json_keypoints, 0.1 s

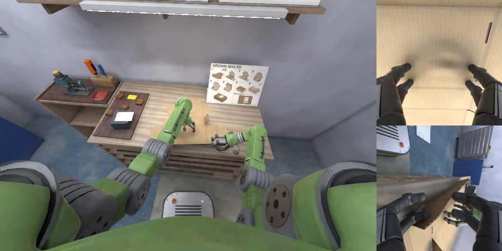R 412 -153 59, -2 83 -55, -1 55 83, 44, tips 19 -30 130, 18 30 131, -18 30 131, -18 -30 130. L 557 31 15, 1 0 -100, -1 100 0, 112, tips 19 64 146, 18 -64 146, -18 -63 146, -18 65 145. Base. Head 0 57. Camera 73 9 780, 56 0 -83, 0 -100 1
{"right": {"points": [414.0, -252.9, 125.2, 412.1, -170.7, 32.1, 411.3, -135.2, 85.5], "thumb": [18.6, -30.2, 130.4], "index": [18.4, 29.9, 130.6], "middle": [-18.4, 30.3, 130.8], "ring": [-18.4, -30.0, 130.4]}, "left": {"points": [555.9, 31.7, 135.4, 556.4, 97.0, 15.1, 557.7, -34.7, 15.7], "thumb": [19.4, 64.2, 145.6], "index": [18.4, -63.5, 145.6], "middle": [-18.4, -63.1, 146.0], "ring": [-18.4, 64.6, 145.4]}, "base": [0.0, 0.0, 0.000], "head": [0.002, 0.995]}

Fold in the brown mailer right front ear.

{"right": {"points": [451.8, -246.1, 124.3, 450.3, -164.7, 30.5, 449.7, -128.6, 84.0], "index": [18.4, 29.4, 131.2], "middle": [-18.4, 30.4, 130.8], "ring": [-18.4, -30.2, 130.1]}, "left": {"points": [553.5, 33.9, 113.9, 553.2, 97.6, -6.2, 553.7, -30.1, -6.0], "thumb": [18.2, 61.7, 146.7], "index": [18.4, -62.0, 146.5], "middle": [-18.4, -61.7, 146.9], "ring": [-18.4, 61.0, 146.4]}, "base": [0.1, -0.1, 0.000], "head": [0.001, 0.993]}
